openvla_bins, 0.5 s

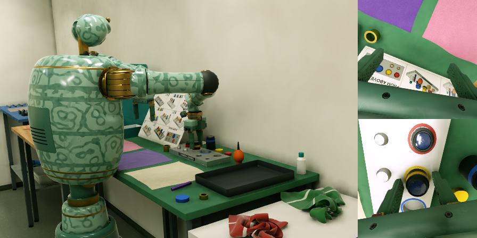R 78 117 1865, 5 98 17, 63 -16 76, 50. L -166 -7 2005, 6 98 17, -69 -8 72, 110. Base. Camera 1336, -5 -98 -17

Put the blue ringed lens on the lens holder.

127 117 126 128 128 128 123 128 128 128 128 128 128 255 128 128 128
